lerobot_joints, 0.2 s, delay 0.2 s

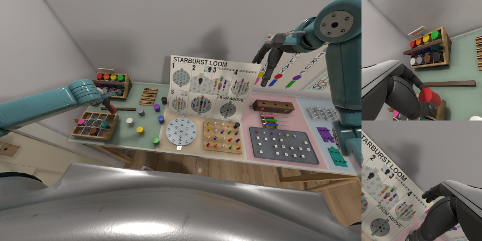R joints 60 37 -31 119 44 -110 44, 495 -222 331, 0 0 -100, 100 0 0, 96, tips 15 -12 123, 21 106 124, 4 106 125. L joints 40 70 -57 120 28 -84 96, 428 396 121, 0 0 -100, -71 -71 0, 17, tips 15 -24 124, 16 -68 126, 7 -44 65. Torso joints 364. Base. Camera 115 8 603, 49 6 -87, 11 -99 0
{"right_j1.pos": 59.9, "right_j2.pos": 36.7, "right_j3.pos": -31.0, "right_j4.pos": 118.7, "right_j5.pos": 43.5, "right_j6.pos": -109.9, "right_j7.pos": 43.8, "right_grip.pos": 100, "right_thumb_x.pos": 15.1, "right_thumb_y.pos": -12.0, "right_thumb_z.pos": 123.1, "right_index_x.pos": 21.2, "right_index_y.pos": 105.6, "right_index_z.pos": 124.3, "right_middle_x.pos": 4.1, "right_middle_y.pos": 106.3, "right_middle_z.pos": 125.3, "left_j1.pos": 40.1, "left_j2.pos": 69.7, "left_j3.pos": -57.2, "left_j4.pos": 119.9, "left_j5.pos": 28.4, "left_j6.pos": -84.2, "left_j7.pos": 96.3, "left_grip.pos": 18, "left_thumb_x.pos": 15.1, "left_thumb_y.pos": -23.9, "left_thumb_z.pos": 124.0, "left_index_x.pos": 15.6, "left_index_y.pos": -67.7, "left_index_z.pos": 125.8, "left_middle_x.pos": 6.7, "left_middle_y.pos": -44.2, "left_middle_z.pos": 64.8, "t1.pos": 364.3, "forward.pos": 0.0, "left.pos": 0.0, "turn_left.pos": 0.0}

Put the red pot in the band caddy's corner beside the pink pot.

{"right_j1.pos": 60.0, "right_j2.pos": 36.7, "right_j3.pos": -31.1, "right_j4.pos": 118.7, "right_j5.pos": 43.5, "right_j6.pos": -110.0, "right_j7.pos": 43.8, "right_grip.pos": 100, "right_thumb_x.pos": 15.0, "right_thumb_y.pos": -12.0, "right_thumb_z.pos": 123.1, "right_index_x.pos": 21.2, "right_index_y.pos": 105.6, "right_index_z.pos": 124.3, "right_middle_x.pos": 4.0, "right_middle_y.pos": 106.3, "right_middle_z.pos": 125.3, "left_j1.pos": 35.2, "left_j2.pos": 82.4, "left_j3.pos": -55.4, "left_j4.pos": 111.9, "left_j5.pos": 34.0, "left_j6.pos": -65.1, "left_j7.pos": 90.9, "left_grip.pos": 2, "left_thumb_x.pos": 15.5, "left_thumb_y.pos": -30.7, "left_thumb_z.pos": 122.6, "left_index_x.pos": 16.1, "left_index_y.pos": -61.2, "left_index_z.pos": 124.0, "left_middle_x.pos": 6.7, "left_middle_y.pos": -44.3, "left_middle_z.pos": 64.8, "t1.pos": 364.3, "forward.pos": 0.0, "left.pos": 0.1, "turn_left.pos": 0.0}
